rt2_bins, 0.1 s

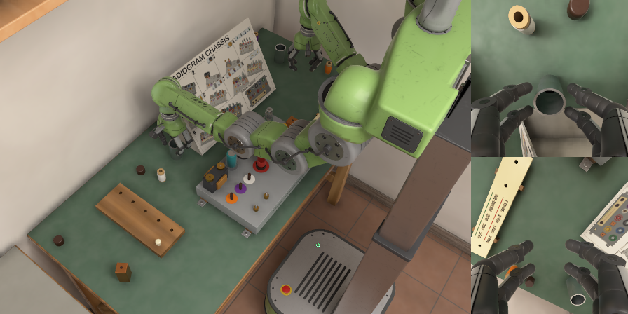R 459 -336 147, 0 0 -100, 83 56 0, 42, tips 18 -29 146, 18 29 147, -18 29 146, -18 -29 147. L 636 171 63, 0 0 -100, 100 -9 0, 46, tips 19 31 147, 18 -31 146, -18 -31 146, -18 30 146. Base. Camera -111 836 1341, 35 -47 -81, -80 -60 1

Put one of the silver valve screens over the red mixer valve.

0 128 128 128 128 128 128 171 128 128 128 128 128 128 128 128 128 128 128 128 128 128 128 128 128 128 161 128 128 128 128 128 128 128 128 128 128 128 128 128 128 128
